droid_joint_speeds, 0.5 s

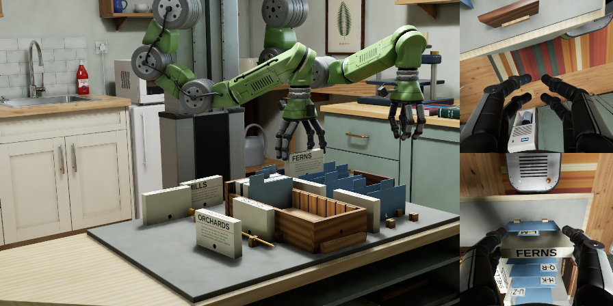R joints -37 -29 72 73 114 155 61, 359 15 129, 0 0 -100, 0 100 0, 93, tips 18 -58 149, 18 51 150, -18 68 147, -18 -68 147. L joints 10 -9 78 45 120 148 93, 514 272 166, 0 -1 -100, -96 29 -1, 15, tips 18 15 146, 18 -16 146, -18 -16 147, -18 16 147. Torso joints 738. Base. Camera 1607 -1085 446, -81 56 -19, 57 82 -3

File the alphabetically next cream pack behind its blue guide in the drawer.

[0.00, 0.00, 0.00, 0.00, 0.00, 0.00, 0.00, 0.26, 0.000, 0.000, 0.000, 0.000, 0.000, 0.000, 0.000, 0.000, 0.000, 0.000, 0.000, 0.000, 0.00, 0.00, 0.00, 0.00, 0.00, 0.00, 0.00, 0.88, 0.000, 0.000, 0.000, 0.000, 0.000, 0.000, 0.000, 0.000, 0.000, 0.000, 0.000, 0.000, 0.000, 0.000, 0.029, 0.000]
